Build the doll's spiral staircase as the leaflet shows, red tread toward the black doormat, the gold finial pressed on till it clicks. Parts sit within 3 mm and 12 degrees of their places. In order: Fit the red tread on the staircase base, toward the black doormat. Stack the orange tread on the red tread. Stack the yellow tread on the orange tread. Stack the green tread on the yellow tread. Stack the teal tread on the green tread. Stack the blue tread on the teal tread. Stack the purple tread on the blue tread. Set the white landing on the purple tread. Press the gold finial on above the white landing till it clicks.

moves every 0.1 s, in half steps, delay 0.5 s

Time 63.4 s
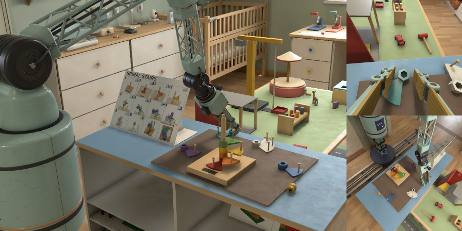C521 R558694706548580536560500420054e494513651

R500500500500500500460
R500500500500500500460
R500500500500500500460
R500500500500500500463
hold
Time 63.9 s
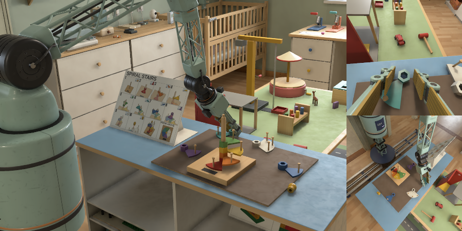C521 R559695706548580536560500420054e495514651

hold
hold
R499486497500504500500
R498472492500510500500
R496456478500522500500
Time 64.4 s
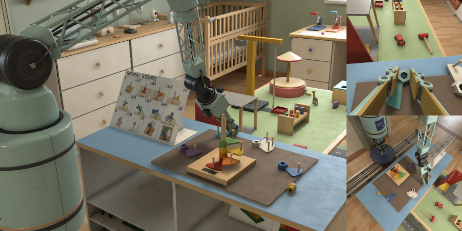C521 R559695706548580536560500420031e495514651

R494450467500532500500
R490440452498536499500
R487438438496538499500
R485434426496540499500
R486432422496542499500
R484428421496542499500
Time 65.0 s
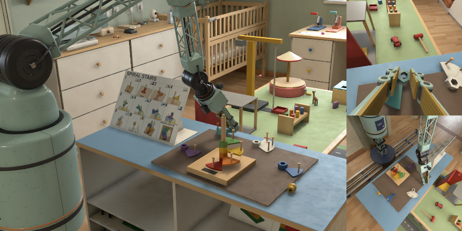C521 R558687702553579531549502413031e491507651

R483428420494542501500
R484424418494542501500
R483422420494542501500
R483422423494542501500
R483424423494542501500
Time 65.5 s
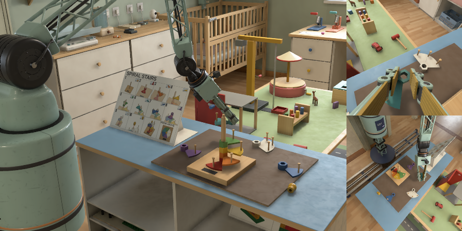C521 R555669683560579513518502402031e483489648

R482428424494542501500
R480434423494542501500
R476444422496542499500
R473454420496542499500
R469468415494540501500
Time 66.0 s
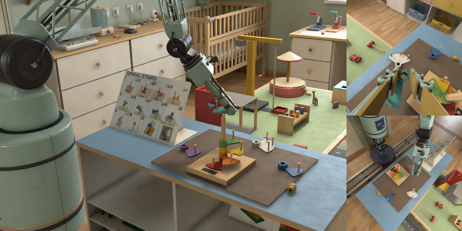C521 R551649663560580491483502402031e474470640

R468482412496540502500
R470498421496534502500
R474506439496524502500
R485506465497514501500
hold
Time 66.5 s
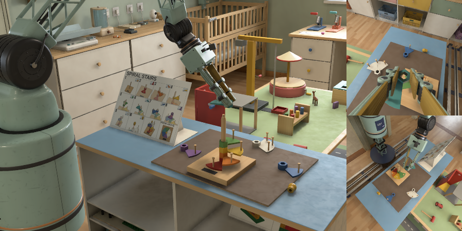C521 R544634640552580469447502415031e470459632

R498502499497502501500
hold
R500502500
R500512500
R500524500
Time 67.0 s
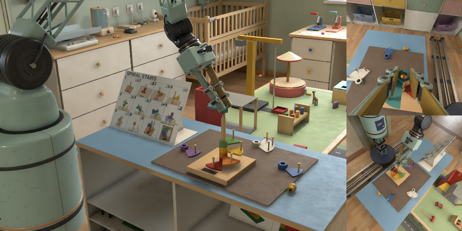C521 R540635629546580462435501424031e471458630

R502530501
R501528503
R499524502
R500526500
R500540500
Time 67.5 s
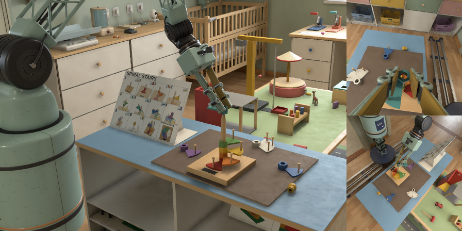C521 R540639629546580460435500424031e472460631

R500556500
R500564500
R500566500
R500564500
R500562500
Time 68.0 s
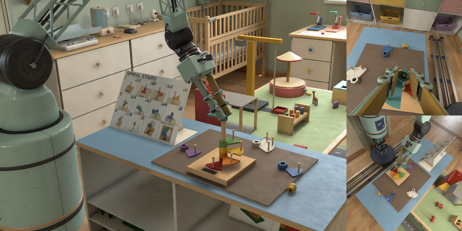C521 R540646629546580460435500424031e476466635

R500544500
R500524500502500501517
R500508500
hold
hold
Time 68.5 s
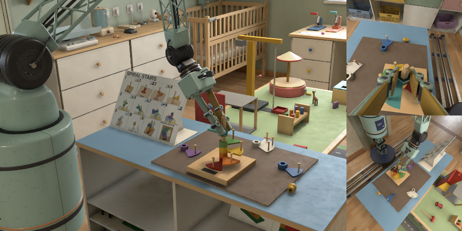C521 R540664629546579460435500424031e482481643

hold
hold
hold
hold
R512484494500492500500
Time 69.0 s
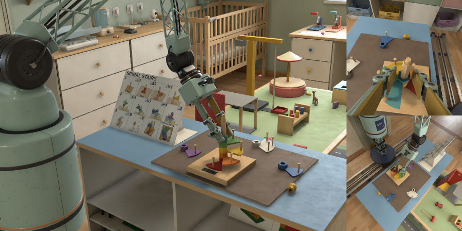C521 R540666629546580460435500424048e483484643

R525468485500484500500
R538452477502474501500
R547448474500466500503
R550452474500460500500
R548460477501460498500
R545468480501462498500
